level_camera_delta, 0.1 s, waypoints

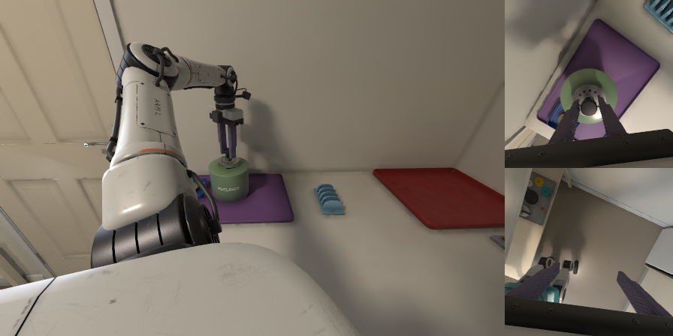R 385 113 -324, 0 100 0, 29 0 -96, 128. L -90 331 682, 0 100 0, 69 0 -72, 42. Base. Head 73 30. Camera 514, 0 50 86, 100 0 0

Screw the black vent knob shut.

R499500499 L500500500500500500482 B500500500 E496501
